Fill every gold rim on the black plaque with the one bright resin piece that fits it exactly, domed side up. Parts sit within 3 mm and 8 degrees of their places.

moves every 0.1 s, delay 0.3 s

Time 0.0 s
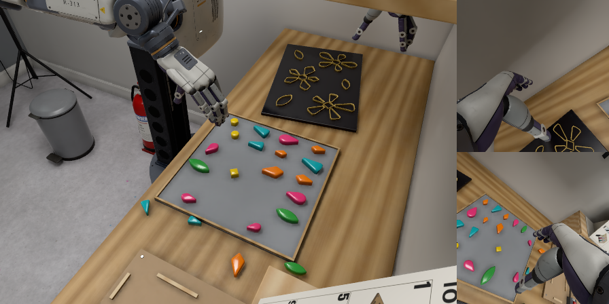C548 R480617389500600500588500453096t515488623i521606624m504606625r487607622l472604602e379563424 L591608441500600500412500547096t515512623i521394624m504394625r487393622l472396602e569583533

hold
Lm500502500
Li498500500m500519499r500511501l500502501
Li496500500m500544485r500542494l502524507
Li495500500m502556462r502564467l506554496
Li496500500m502543456r503553448l507562468
Lm502519467r502525452l504540454
Lm501505486
Lm500502493l501500485
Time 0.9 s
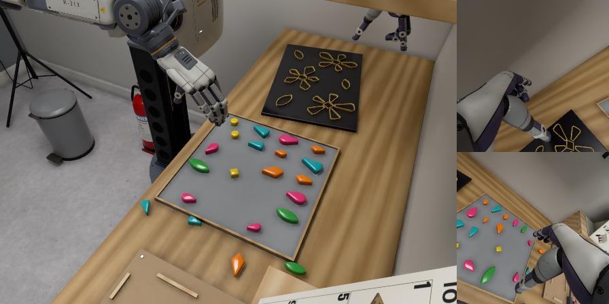C548 R480617389500600500588500453096t515488623i521606624m504606625r487607622l472604602e379563424 L591608441500600500412500547077t515512623i517395624m505446601r488448605l475435606e569583533

Lm500500495r500500498l501500497
Lr500500499l501500498
hold
R500501500e500495499 L500501500l500500498e501498501
Re501491499 Ll500500498e502496501
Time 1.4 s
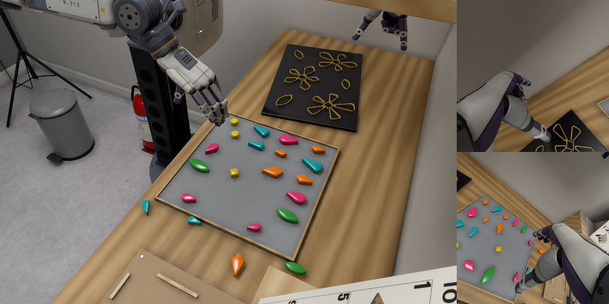C548 R480617389500600500588500453096t515488623i521606624m504606625r487607622l472604602e379563424 L591608441500600500412500547072t515512623i515395624m506457575r490460567l479461563e569583533

Re501489499 Le502495502
Re501488499 Le502495502
Re501485498 Le503493502
Re502483497 Le503492502
Re503481497 Le503492502
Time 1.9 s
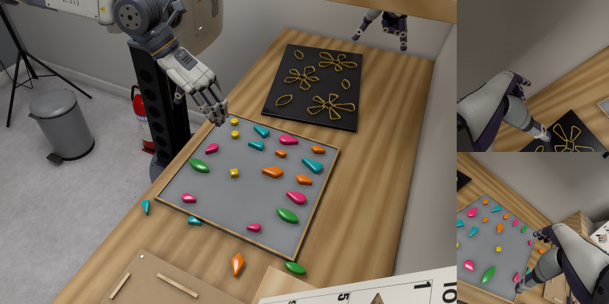C548 R480617389500600500588500453096t515488623i521606624m504606625r487607622l472604602e380560424 L591608441500600500412500547072t515512623i515395624m506456574r490460566l478461560e570582534

Re503480497 L500501500e503491502
Re504478496 Le503490503
Re505477495 Le503489503
Re505477494 Le503489502
Re506477493 Le503490502
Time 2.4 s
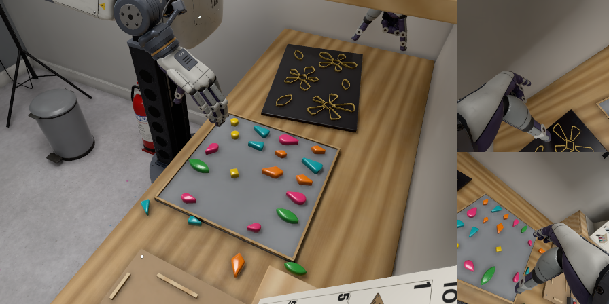C548 R480617390500600500588500453096t515488623i521606624m504606625r487607622l472604602e381551423 L591609441500600500412500547072t515512623i515395624m506456574r490460566l478461560e571578535

Re507477492 Le502489502
Re507478492 Le502489502
Re506481491 Le502489502
Re505483490 Le502490501
Re505485489 Le501489501
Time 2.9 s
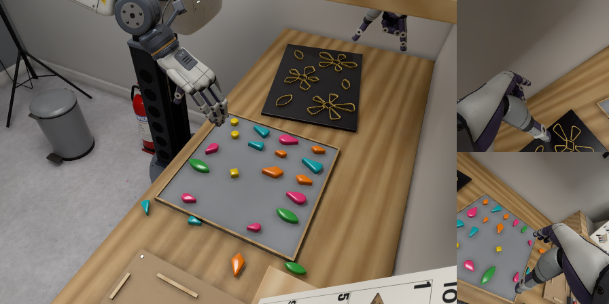C548 R480617389500600500588500453096t515488623i521606624m504606625r487607622l472604602e383540419 L591609441500600500412500547072t515512623i515395624m506456574r490460566l478461560e573572536

Re504487488 Le501489501
Re503490488 L500500500e501489501
Re502493489 Le501490501
Re501495491 L500500500e500492501
R500499500e500496493 L500499500e500493501
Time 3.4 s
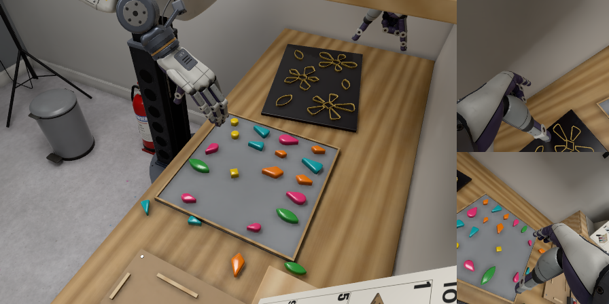C548 R480617390500600500588500453096t515488623i521606624m504606625r487607622l472604602e386531414 L591609441500600500412500547072t515512623i515395624m506456574r490460566l478461560e574567536

R500499500e500497494 Le500494501
Re500498496
Re500498497 Le500496500
R500499500 L500499500
hold
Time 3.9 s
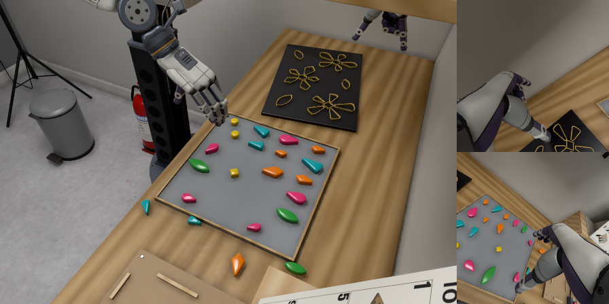C548 R480617390500600500588500453096t515488623i521606624m504606625r487607622l472604602e387528409 L591608441500600500412500547072t515512623i515395624m506456574r490460566l478461560e574562537

hold
hold
R494507502 L494504507500501500500t500496501i500508501
R486515505 L487509515500503500500t500488501i500517501
R478525510 L478516526500505500500t500489501i500516501
R473531514 L472519533500506500500t500487500i500513500
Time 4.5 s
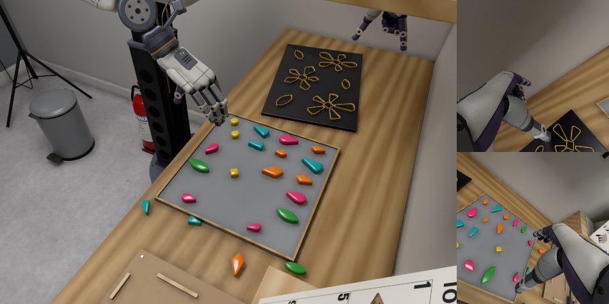C548 R480617390500600500588500453096t515488623i521606624m504606625r487607622l472604602e387528409 L591608441500600500412500547072t515512623i515395624m506456574r490460566l478461560e574561537

R470536518 L468523537500507500500t500488500i500514500
R469537521 L467523538500508500500t500487500i500512500
R470539525 L466525539501508501500t500487500i500505500
R472539528 L466525540501508501500t500499500i500501500
R474538530 L466524540500507501500t500496500i500505500m500500499r500500498l501500498
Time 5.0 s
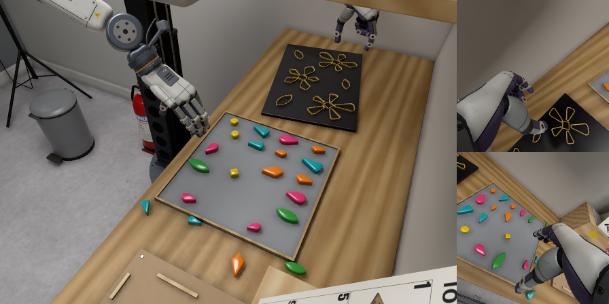C548 R467632396500600500588500453096t515488623i521606624m504606625r487607622l472604602e381533412 L579618456501600499417501556041t515494624i515419625m506456574r490460566l478461560e577565550

R476537531 L466524539500507500500i500502500m500501500r501500500l501500499
R479534531 L468523536501507500500t500496500
R482530529 L472520532501506500500t499500500i499500500m500500501r500500501
R487523524 L479516525501505501500t500496500i500505500m500500499r500500499
R492516517e495513506 L486511517500504501500t500497500i499500500m500499500r499500500
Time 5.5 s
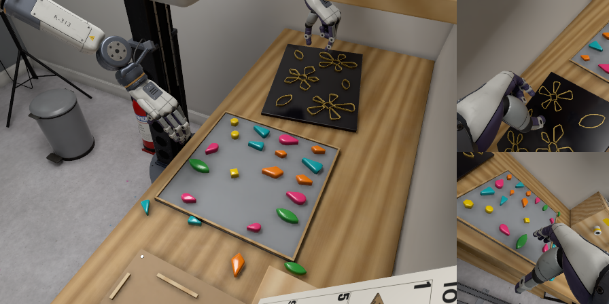C548 R454651411501600500588499453096t515488623i521606624m504606625r487607622l472604602e371548419 L561630477501600499425501566029t515485624i516425625m506457574r490460565l479461559e578572568

R496508509e499505501 L493506508t500495500i500503500
Re500501500 Lt500499500i500497500m500500501
R500501500 L500500500
Li500498500
hold
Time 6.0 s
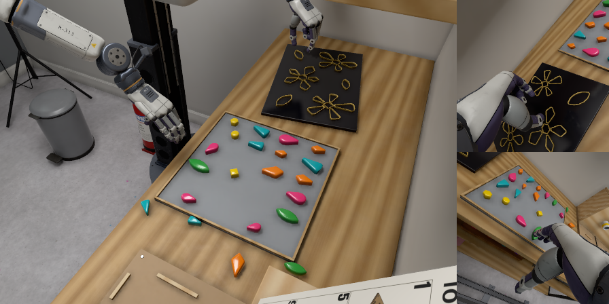C548 R450660420500600500588500453096t515488623i521606624m504606625r487607622l472604602e366557425 L553636486500600499430500571025t515481624i515427625m506456574r490460566l479461559e576576577

hold
hold
B500494495
B500484486
L499500498 B500472476
B501461467
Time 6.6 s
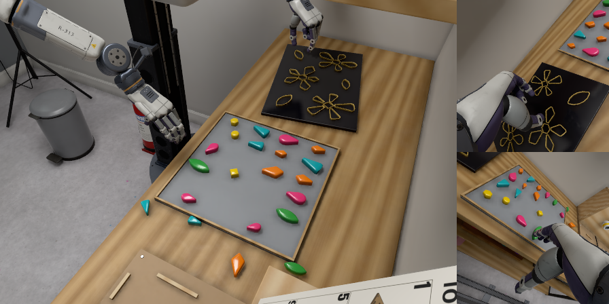C548 R450660420500600500588500453096t515488623i521606624m504606625r487607622l472604602e366557425 L553636486500600500430500571026t515482624i515425625m506457574r490460566l479461559e576576577

B502451459
B503444453
B506439448
R499500500 B509437446
B512437446
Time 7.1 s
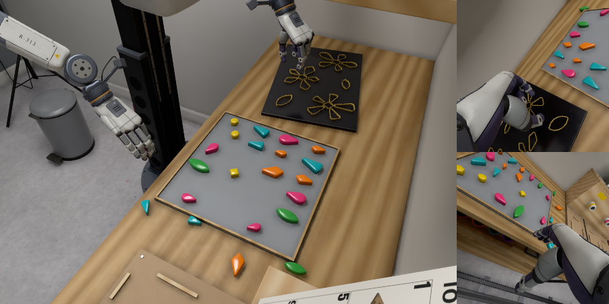C548 R428660403500600500582500443096t515488623i521606624m504606625r487607622l472604602e349557419 L539636457500600500439500579026t515482624i515425625m506457574r490460566l479461559e573576550

B514438446
B515443449
B516449454
B515457461
B513466469
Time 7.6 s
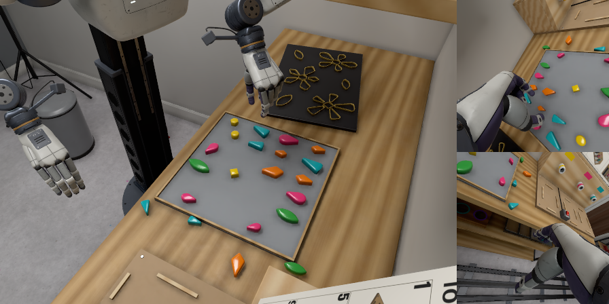C548 R391660377500600500569500427096t515488623i521606624m504606625r487607622l472604602e316557410 L511636408500600500456500590026t515482624i515425625m506457574r490460566l479461559e563576492

B510477478
B506488488
hold
hold
hold
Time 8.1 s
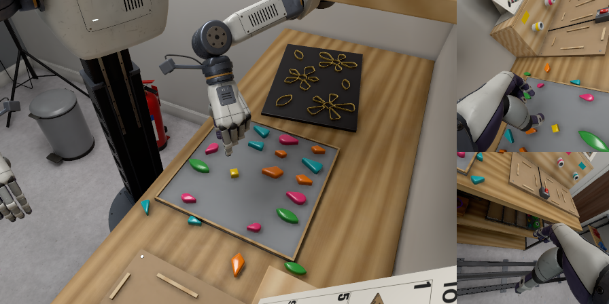C548 R369660364500600500559500419096t515488623i521606624m504606625r487607622l472604602e297557405 L492636379500600500467500595026t515482624i515425625m506457574r490460566l479461559e552576453

hold
hold
B500500500
L499500500500500501500
L497501502501499503500
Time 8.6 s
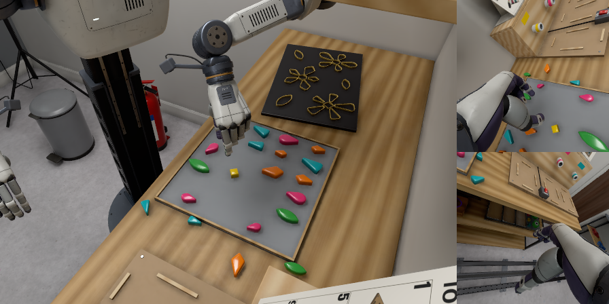C548 R370660365500600500559500419096t515488623i521606624m504606625r487607622l472604602e296557405 L492636380500600500467500595026t515482624i515425625m506457574r490460566l479461559e552576452

L493504502502499506500
L488506502503498509500
L483506502504497512500
L479506503504496516500e498513503
L474506505505495520500e497517505
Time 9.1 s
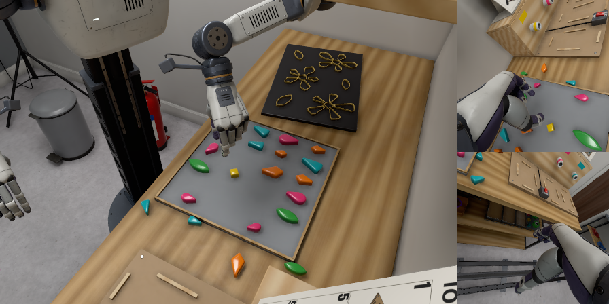C548 R370660365500600500559500419096t515488623i521606624m504606625r487607622l472604602e296557405 L490637381494600502467496594026t515482624i515425625m506457574r490460566l479461559e552576452

L471505505507494523500e496519505
L467502504508493526500e496519505
L463499503509491529500e495521505
L461494502509489533500e494523508
L462488500510487536500e493525510
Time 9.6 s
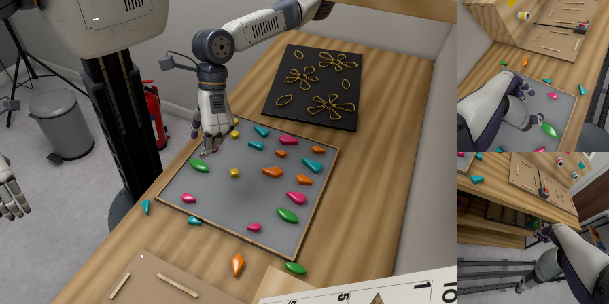C548 R370660365500600500559500419096t515488623i521606624m504606625r487607622l472604602e296557405 L476639383461592510463475590026t515482624i515425625m506457574r490460566l479461559e550583453

L465481497512485538500e492526512
L469475493513484540500e490527513
L474470488514481543500e489528515
L483465483516479546500e488529517
L495462478517477548500e486529519
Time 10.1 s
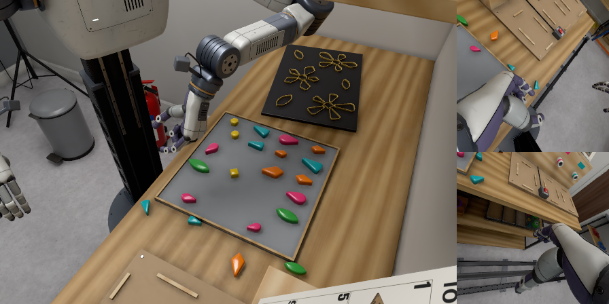C548 R370660365500600500559500419096t515488623i521606624m504606625r487607622l472604602e296557405 L455632383414550510472438573026t515482624i515425625m506457574r490460566l479461559e547595457

L509462474518475549500e485528521
L524464470519473551500
L539470468519472552500
L552478468519472552500
L561484470517472551500e477526523
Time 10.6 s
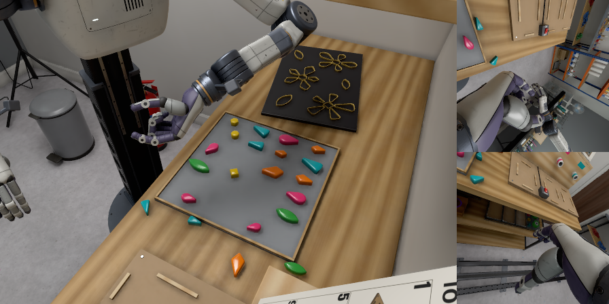C548 R370660365500600500559500419096t515488623i521606624m504606625r487607622l472604602e296557405 L451610371407472474514412545026t515482624i515425625m506457574r490460566l479461559e541609466

L565490474513471549500e475524519
L567497478511470547500e473524516
L568505484511469545500e472523513
L570513491513470544500e474521511
L569522500516472543500e478516511
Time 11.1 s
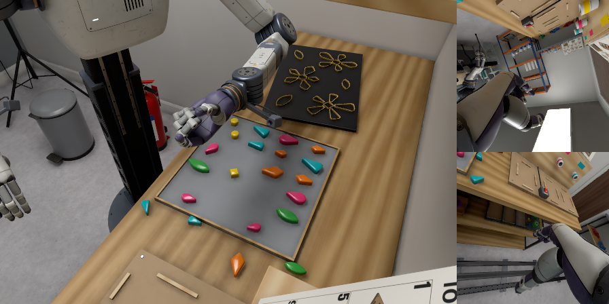C548 R370660365500600500559500419096t515488623i521606624m504606625r487607622l472604602e296557405 L483599354481433428566437541026t515482624i515425625m506457574r490460566l479461559e531622477

L567527509517474544500e482511512
L558530518518476544500e487507511
L547534524519479544500e490505511
L534535529519482543500e492504510
L521536532519485542500e493503510
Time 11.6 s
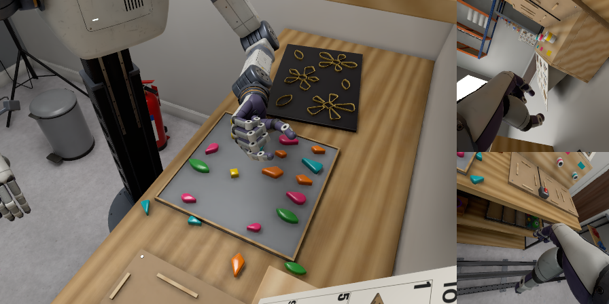C548 R370660365500600500559500419096t515488623i521606624m504606625r487607622l472604602e296557405 L521611352560474424573479565026t515482624i515425625m506457574r490460566l479461559e520631483

L507534534519488540500e494503510
L497531536519490538500e494502509
L488527538518493535500e494502509
L482521538518495531500e495501509
L478516537517498529500e496501508
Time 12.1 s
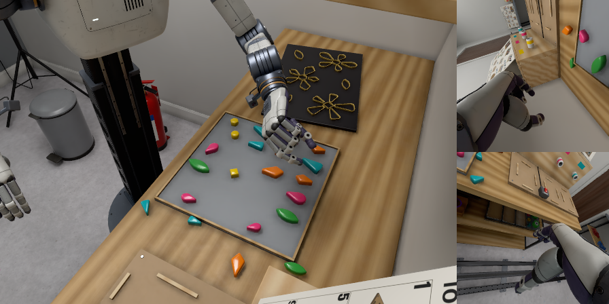C548 R370660365500600500559500419096t515488623i521606624m504606625r487607622l472604602e296557405 L534632369570549448559502581026t515482624i515425625m506457574r490460566l479461559e516632489

L476510536516499526500e497500506
L475507535516501523500e497500506
L476502533515502520500e498500505
L477500531513503518500e498500505
L480498529512503515500e498500504
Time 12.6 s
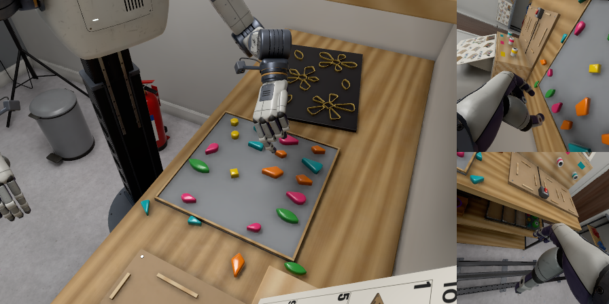C548 R370660365500600500559500419096t515488623i521606624m504606625r487607622l472604602e296557405 L523642389535590473552505585026t515482624i515425625m506457574r490460566l479461559e514633495

L483497525510503512500e499500503
L485496522509503510500e499500503
L488496518507503508500e500500502
L491496514506503506500e500499501
L494498510504502505500e500500501
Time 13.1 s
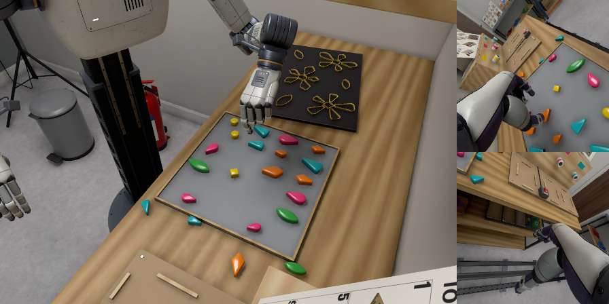C548 R370660365500600500559500419096t515488623i521606624m504606625r487607622l472604602e296557405 L511643405509599492555502583026t515482624i515425625m506457574r490460566l479461559e512633498

L497499506e500500501
L499500502501500501500
hold
hold
hold
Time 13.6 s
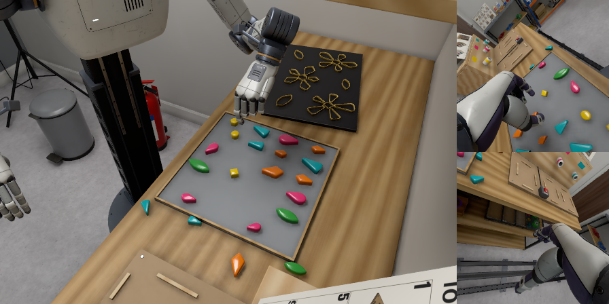C548 R370660365500600500559500419096t515488623i521606624m504606625r487607622l472604602e296557405 L508641412500600499558500581026t515482624i515425625m506457574r490460566l479461559e512633499

L503505507500498500500t500497500i500502500
L507511515500495500500t500493499i500506499m500500498r500500498l500500499
L510517525500493500500t500498500i500501500m500499500r501500500l500500501
L510522533500493500500t500494499i500505499m500500499r500500499l500500499
L505527538500492500500t500500501i500500501m500500501r500500501l500500501e465492545
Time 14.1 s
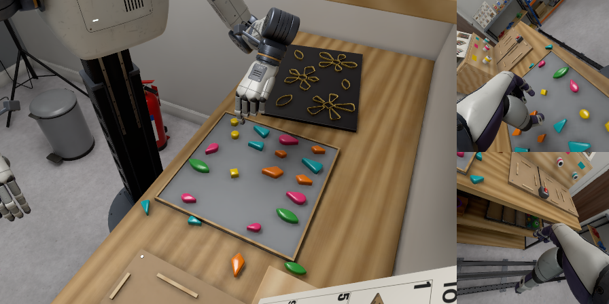C548 R370660365500600500559500419096t515488623i521606624m504606625r487607622l472604602e296557405 L508642413500600500557500582024t515480624i515425625m506457574r490460566l479461559e512633500

L498530540500492500500t500495499i500505499m500500499r500500499l500500499e456491544
L489530539500492500500t500502500i500498500m500500501r500500501l500500501e450489541
L482530536501492499500t500502500i499500500e448487537
L477528530501492499500i500498501e447486529
L476525523500492500500e451487521
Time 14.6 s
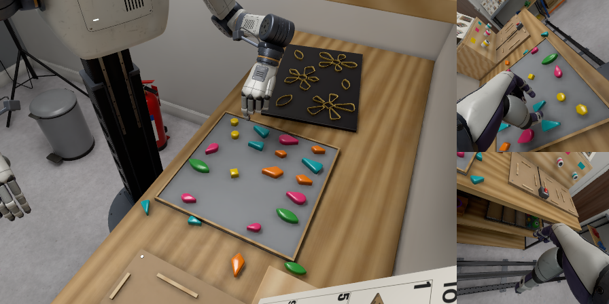C548 R370660365500600500559500419096t515488623i521606624m504606625r487607622l472604602e296557405 L511655431499600500545501589017t515475624i515430625m506457573r490460565l478461559e497629521

L480520515500493500500
L486515509500495500500
L493507504500497500500
hold
hold
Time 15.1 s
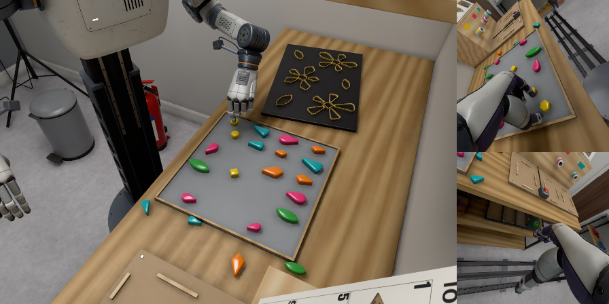C548 R370660365500600500559500419096t515488623i521606624m504606625r487607622l472604602e296557405 L501668443500600500532500595020t515477624i515428626m506457574r490460566l478461560e472623535

hold
L500507499500502500500
L500513499500504500500t500495500i499505500
L500514500
L500510500500502500500t500495500i500506500
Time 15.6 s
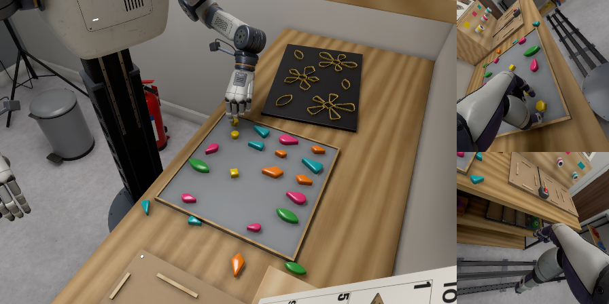C548 R370660365500600500559500419096t515488623i521606624m504606625r487607622l472604602e296557405 L500669444500600500531500595020t515477624i515428626m506457574r490460566l478461560e469622536

L500506500t500496500i500506500
L500503500t500496500i501506500
Lt500496500i501506500
Lt500499500i500503499
Lt501495499i501507498m500500499r500500499l501500499
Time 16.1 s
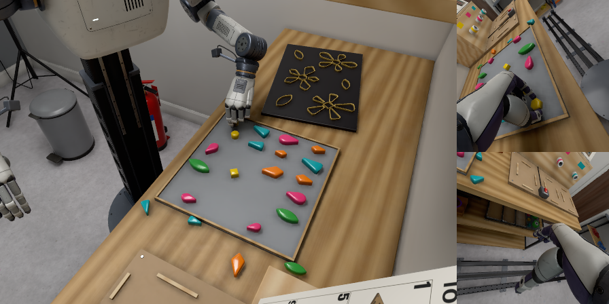C548 R370660365500600500559500419096t515488623i521606624m504606625r487607622l472604602e296557405 L500674444500600500535500594011t515472624i515435626m506457574r490460566l478461560e470622535

L500500500t501492498i501510497m500500497r500500497l501500497
L500494500i501509497
L501488500t501490497i501510497m500500497r500500497
L507481501500498500500m500500497r500500497l501500497e501500501
L514479503500495500500t500491498i501509498m500500497e503500500
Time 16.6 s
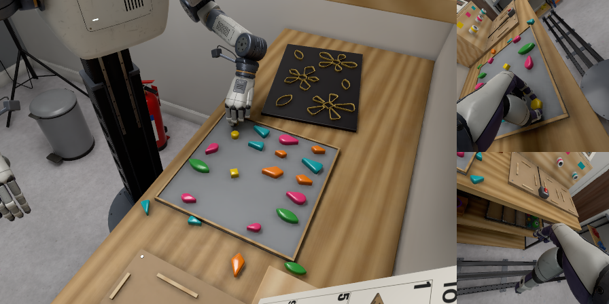C548 R370660365500600500559500419096t515488623i521606624m504606625r487607622l472604602e296557405 L499674444500600500534500594009t515471625i515437626m506456572r490460564l479461558e470622535

L527482506500493500500m500500497r500500497
L539488510500492500500m500500497r500500497l500500498
L547493514500491500500
L550496519500491500500t501490498m500500497r500499497l500499498e517498501
L549498523500492500500e514497501
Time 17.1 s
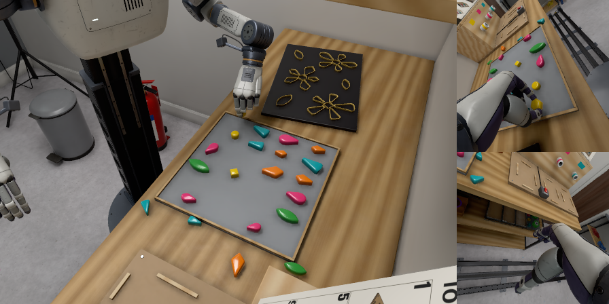C548 R370660365500600500559500419096t515488623i521606624m504606625r487607622l472604602e296557405 L507666446500600500528500596009t515471625i515437626m506456568r490460560l479461555e473622536

L547499526500492499500m500500497l500499499e513496502
L545500530501492499500e511495504
L543501533501491500500m500499498r499499499l500499499
L539500537500491500500
L536500540500492499500
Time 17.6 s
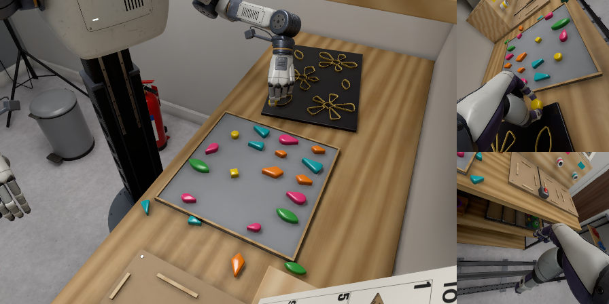C548 R370660365500600500559500419096t515488623i521606624m504606625r487607622l472604602e296557405 L532664456500600500513500599009t515471625i515437626m507456564r490460557l479460552e481620537

L532500543500492499500r500498499l500499499
L529500545501491500500
L525502548501491500500
L522504549501492500500
L517507547500492500500
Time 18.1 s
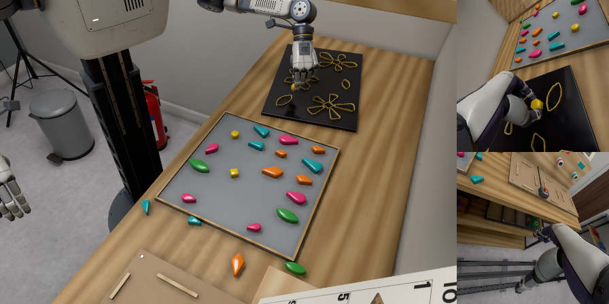C548 R370660365500600500559500419096t515488623i521606624m504606625r487607622l472604602e296557405 L552664476500600499498501600010t515471625i515437626m507455563r490458556l478458551e484617540

L513508542500492500500
L508508532501493499500
L505507521501494499500
L502504509
L501502503
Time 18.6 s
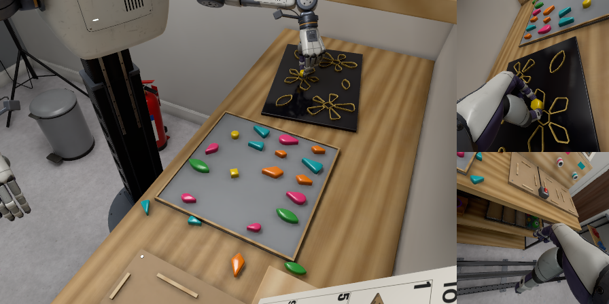C548 R370660365500600500559500419096t515488623i521606624m504606625r487607622l472604602e296557405 L561667499500600499483500599010t515471625i515437626m507455563r490457556l478458551e483614542

hold
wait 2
L500504499500499501500
L499508499499498502500
L500510499
L500508500
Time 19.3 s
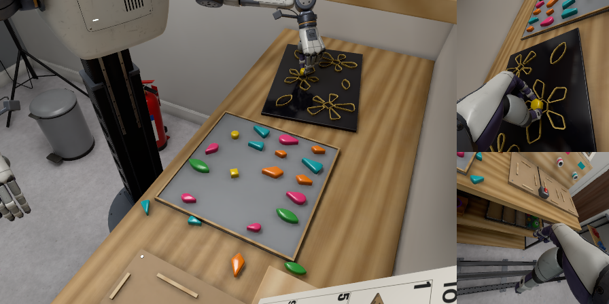C548 R370660365500600500559500419096t515488623i521606624m504606625r487607622l472604602e296557405 L562668503500600500479500598010t515471625i515437626m507455563r490457556l478458551e482614542

L500506500
L500505500
L500504500
L500503500t502493498i501506498
Lt500497499i500502499
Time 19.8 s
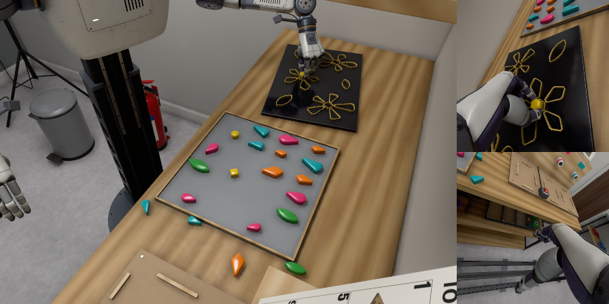C548 R370660365500600500559500419096t515488623i521606624m504606625r487607622l472604602e296557405 L562672503498600499477500597010t515471625i515437626m507455563r490457556l478458551e482616541

Lt500501500i500499500
Lt500503500i500496500
Lt500504500i499494501
Lt500505499i499491500m500501505r500502504l500502504
Lt500503500i499491501m500501504r500501504l500501503
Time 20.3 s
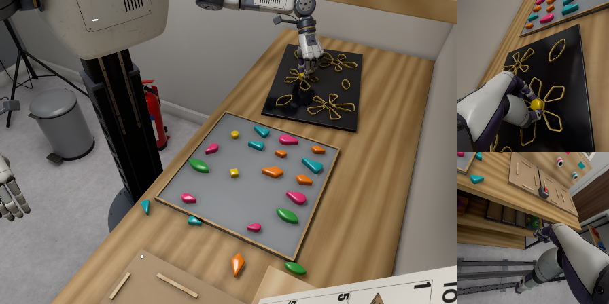C548 R370660365500600500559500419096t515488623i521606624m504606625r487607622l472604602e296557405 L562673502499600499477501597011t515472625i515437625m507455563r490457556l478458551e482616541

Lt500501500i499490501m500501508r500502507l501502506
L500501499t501499500m500500505
L500497499i500492501r500500504l500500503
L500492498m500500502r500500502l500500502
L499486493501502500500t500499500i500499500m500500502r500500502l500500502
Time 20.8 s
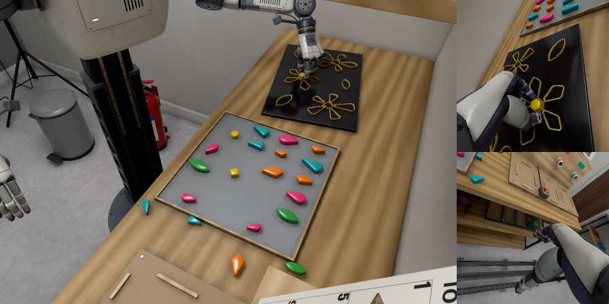C548 R370660365500600500559500419096t515488623i521606624m504606625r487607622l472604602e296557405 L562673503499600499477501597018t515478625i515433625m507456567r490459560l478460554e482616541

L497483485501505499500t500502500m500500503
L494485471500507499500r500500502
L491490458500508500500i500501500
L489494448500509500500
L489497444500509500500l501501501
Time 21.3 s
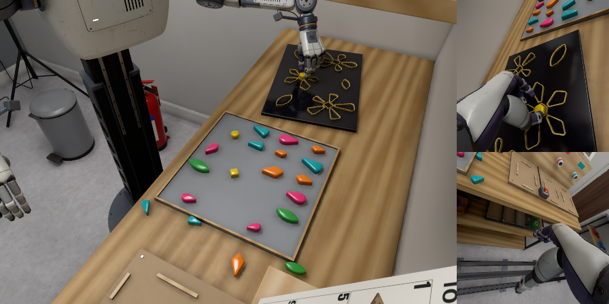C548 R370660365500600500559500419096t515488623i521606624m504606625r487607622l472604602e296557405 L562668500499600500480500598020t515477624i515426626m507457573r490459565l478460559e482615542

L488499441499509500500
L488499441499509500500
L488499442499509500500
L488500443500509500500
L488500442500509500500
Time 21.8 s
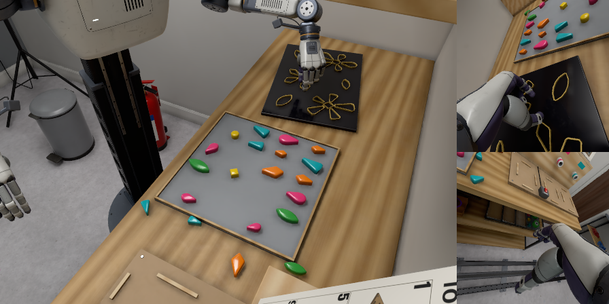C548 R370660365500600500559500419096t515488623i521606624m504606625r487607622l472604602e296557405 L556665474500600500496500600022t515478624i515427626m507456574r490459566l479461560e488617538

L488500442499509500500e525513472
L489500442499508500500e524514468
L488500442499508500500e524514465
L488499443500509500500e524513462
L488500442500509500500
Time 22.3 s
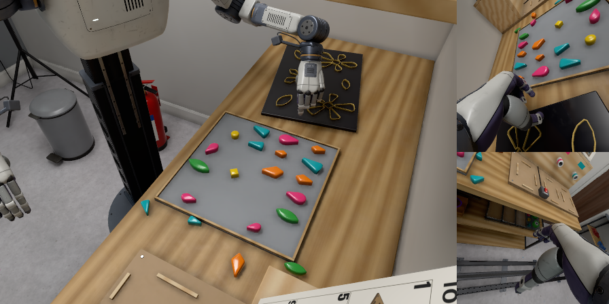C548 R370660365500600500559500419096t515488623i521606624m504606625r487607622l472604602e296557405 L549665444500600501512500599022t515478624i515427626m507456574r490459566l479461560e501622528

L488500442499509500500
L488500443499509500500
L488499443499509500500
L488499442500508499500
L488500443500508500500
